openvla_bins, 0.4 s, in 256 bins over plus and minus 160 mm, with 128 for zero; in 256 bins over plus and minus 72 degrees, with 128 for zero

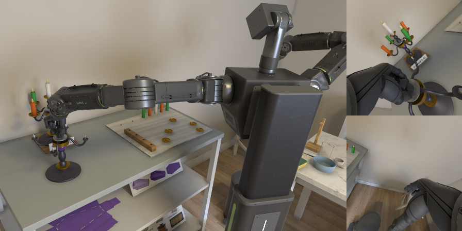R 526 -242 1499, -9 91 41, -24 -42 87, 81, tips 13 -10 103, 18 89 104, 3 90 105, -11 90 102, -24 88 86. L -446 70 1045, -8 91 40, 70 34 -63, 18, tips 16 -25 104, 20 -56 105, 5 -55 105, -8 -34 49, -18 -34 44. Base. Camera 1543, 9 -91 -42

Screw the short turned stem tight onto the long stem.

128 128 128 128 128 128 255 128 128 128 128 128 128 128 128 128 128 128 128 128 128 128 128 128 128 125 166 145 61 130 142 132 129 120 129 128 121 130 128 128 128 128 128 129 128 128 128
